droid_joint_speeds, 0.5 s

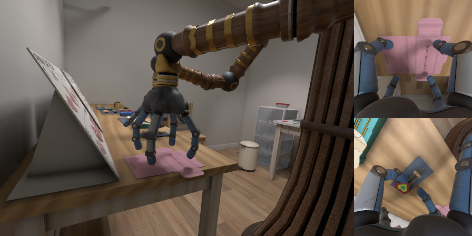R joints 68 29 -71 92 28 -101 -89, 616 -410 44, -1 0 -100, -10 99 0, 37, tips 0 -29 163, 143 0 160, 0 28 163, -143 0 160. L joints 4 51 -77 65 50 -84 110, 682 -107 43, 0 0 -100, -63 -78 0, 141, tips 0 81 179, 80 0 179, 0 -80 179, -80 0 179. Torso joints 495. Camera 841 352 211, -39 -91 -15, -92 38 7

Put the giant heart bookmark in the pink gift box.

[-0.01, -0.03, -0.01, -0.12, -0.03, 0.12, -0.05, 0.81, 0.000, 0.000, 0.000, 0.003, 0.000, -0.001, 0.000, 0.000, 0.000, 0.000, 0.000, 0.000, -0.06, -0.04, 0.02, -0.13, -0.02, 0.09, -0.05, 0.28, 0.000, 0.000, 0.000, 0.000, 0.000, 0.000, 0.000, 0.000, 0.000, 0.000, 0.000, 0.000, 0.000]
